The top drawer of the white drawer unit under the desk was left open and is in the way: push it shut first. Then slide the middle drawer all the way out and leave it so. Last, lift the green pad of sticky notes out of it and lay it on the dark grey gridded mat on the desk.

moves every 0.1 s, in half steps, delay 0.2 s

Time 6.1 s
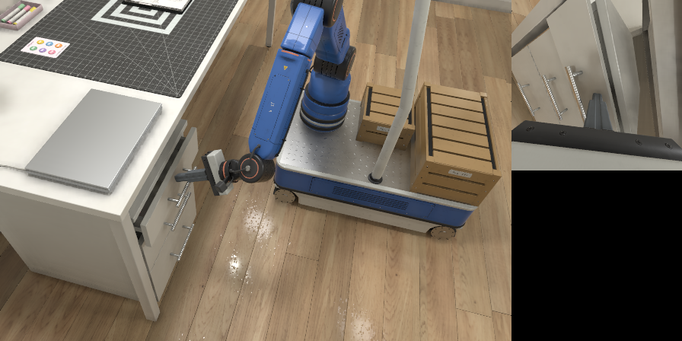C549 R450751458414546521468417545000

R478496507
R482496506
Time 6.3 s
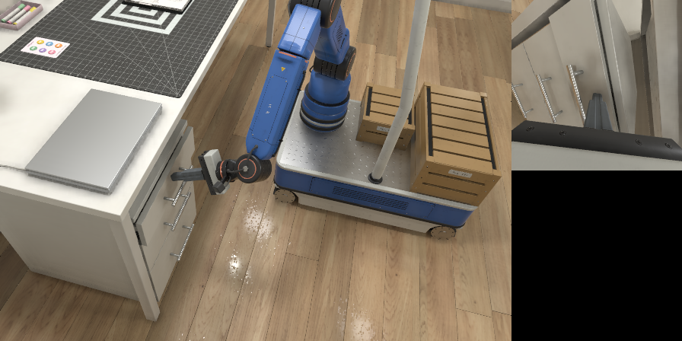C549 R447751459412544520468416543000

R484496505
R490496503
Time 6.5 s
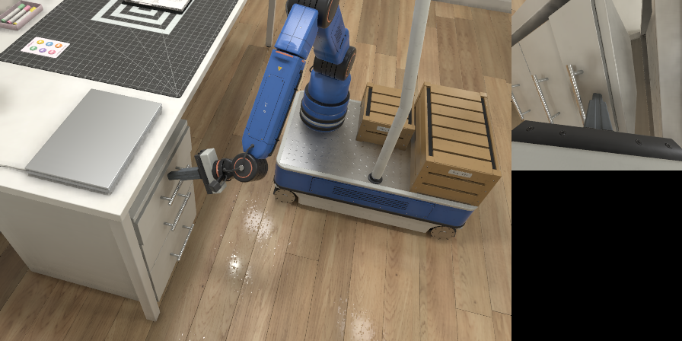C549 R444751459412544521468416543000

hold
hold
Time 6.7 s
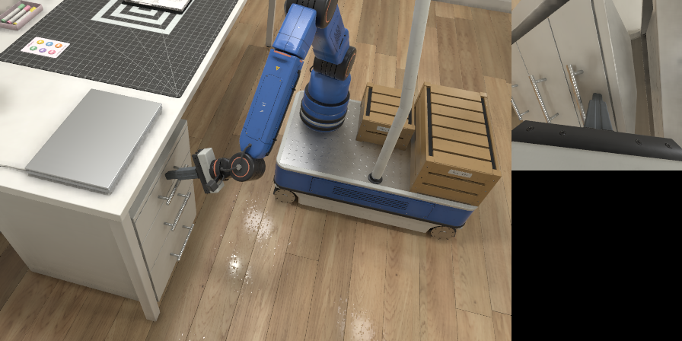C549 R443751460413544521468416543000

hold
hold
